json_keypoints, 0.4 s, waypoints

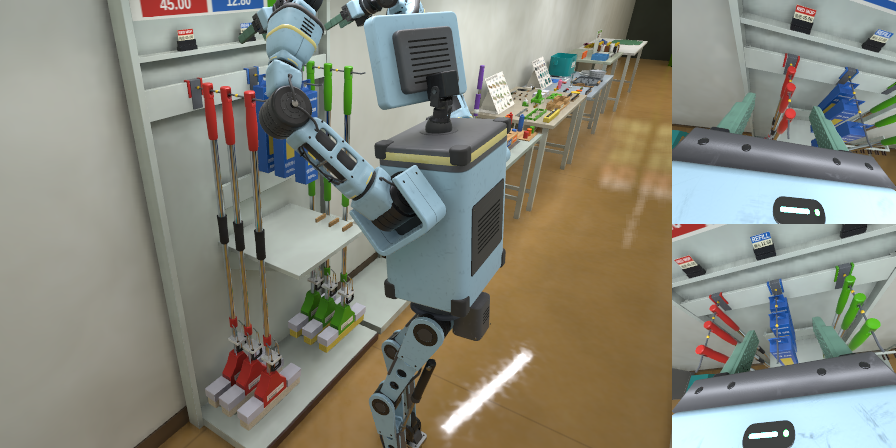R 479 -191 806, 87 5 -49, 6 -100 -1, 76. L 480 184 803, 87 -5 -49, -6 -100 0, 76. Base. Camera -494 1193 961, 51 -73 -46, -82 -58 0
{"right": {"points": [374.3, -196.9, 865.3, 475.9, -142.5, 806.7, 481.4, -238.6, 806.2]}, "left": {"points": [375.6, 190.6, 862.5, 476.8, 136.0, 803.3, 482.6, 232.1, 803.1]}, "base": [0.0, 0.0, 0.000]}

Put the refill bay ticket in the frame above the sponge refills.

{"right": {"points": [381.2, -196.9, 863.6, 482.5, -142.6, 804.5, 488.0, -238.7, 804.0]}, "left": {"points": [382.8, 190.6, 861.0, 483.7, 136.0, 801.3, 489.6, 232.2, 801.0]}, "base": [-1.3, 0.0, 0.000]}
